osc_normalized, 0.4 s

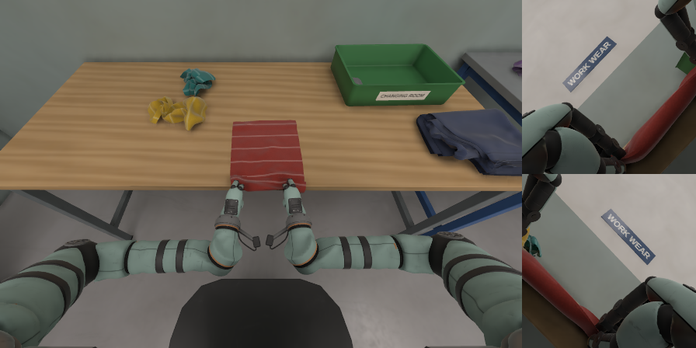R 442 -76 12, 77 5 -63, 63 3 77, 0, tips 14 31 105, 17 42 105, 5 43 105. L 439 62 12, 78 -6 -63, -63 4 -78, 0, tips 11 -34 105, 18 -44 106, 4 -39 103. Base. Head 0 48. Camera 146 0 534, 55 0 -84, 0 -100 0

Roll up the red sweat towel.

[0.029, -0.003, 0.100, 0.001, 0.347, 0.059, 1.00, 0.000, 0.000, 0.000, 0.000, 0.000, 0.000, 0.000, 0.000, 0.000, 0.021, -0.001, 0.109, -0.011, 0.349, 0.034, 1.00, 0.000, 0.000, 0.000, 0.000, 0.000, 0.000, 0.000, 0.000, 0.000, 0.000, 0.000, 0.000, 0.000, 0.000]
